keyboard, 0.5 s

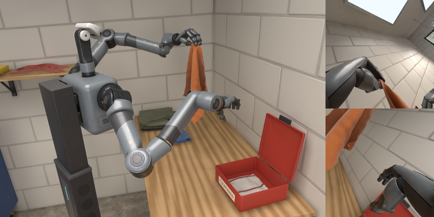R 270 468 1077, 34 86 37, 57 -50 65, 61, tips 17 8 124, 27 85 125, 6 85 125, -16 85 121. L 157 183 1307, 59 50 -63, -34 86 37, 0, tips 13 -41 124, 24 -49 124, 6 -50 126, -13 -48 121. Base. Camera 844, -2 37 93, 100 6 0

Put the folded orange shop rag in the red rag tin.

L> a13 f14 s15 i1 e13 j1
